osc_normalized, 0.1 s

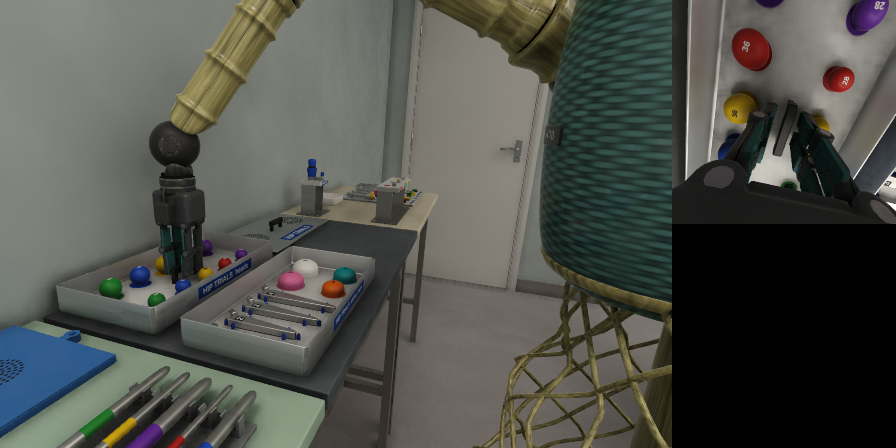R 820 -41 41, -1 0 -100, -99 15 1, 29. Base. Camera 403 613 320, 17 -95 -25, -98 -18 4

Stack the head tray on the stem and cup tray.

[0.000, 0.000, 0.000, 0.000, 0.000, 0.000, 1.00, 0.000, 0.000, 0.000]
